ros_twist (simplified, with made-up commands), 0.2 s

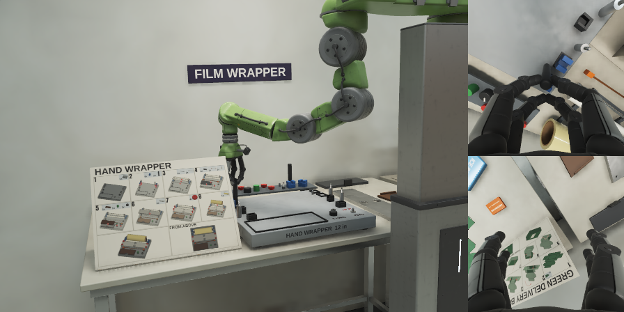R 496 -492 314, 0 0 -100, 56 83 0, 126, tips 18 -74 147, 18 74 147, -18 74 147, -18 -74 147. L 432 453 139, 2 0 -100, -50 86 -1, 10, tips 18 13 145, 18 -14 145, -18 -4 146, -18 5 146. Base. Camera -948 864 462, 94 -29 -15, -30 -95 -4

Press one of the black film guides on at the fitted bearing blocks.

right_twist: {linear: {x: -0.002, y: -0.005, z: -0.001}, angular: {x: 0.00, y: 0.00, z: 0.00}}
right_gripper: {position: 0.126}
right_thumb: {thumb_x: 0.000, thumb_y: 0.000, thumb_z: 0.000}
right_index: {index_x: 0.000, index_y: 0.000, index_z: 0.000}
right_middle: {middle_x: 0.000, middle_y: 0.000, middle_z: 0.000}
right_ring: {ring_x: 0.000, ring_y: 0.000, ring_z: 0.000}
left_twist: {linear: {x: -0.001, y: -0.005, z: -0.036}, angular: {x: 0.00, y: 0.00, z: 0.00}}
left_gripper: {position: 0.000}
left_thumb: {thumb_x: 0.000, thumb_y: 0.000, thumb_z: 0.000}
left_index: {index_x: 0.000, index_y: 0.000, index_z: 0.000}
left_middle: {middle_x: 0.000, middle_y: 0.000, middle_z: 0.000}
left_ring: {ring_x: 0.000, ring_y: 0.000, ring_z: 0.000}
cmd_vel: {linear: {x: 0.000, y: 0.000}, angular: {z: 0.00}}
